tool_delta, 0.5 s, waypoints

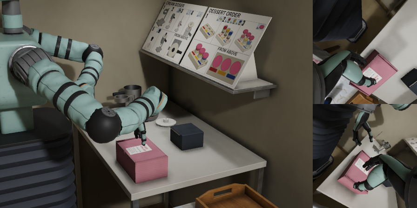R -52 582 1295, 0 100 -1, -35 0 94, 50, tips 13 8 105, 18 70 105, 3 70 105. L -166 592 1421, 83 42 37, 39 -91 17, 49, tips 12 -8 105, 17 -70 106, 3 -70 105. Base. Camera 765, 0 33 94, 100 -1 0

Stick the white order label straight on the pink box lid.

done
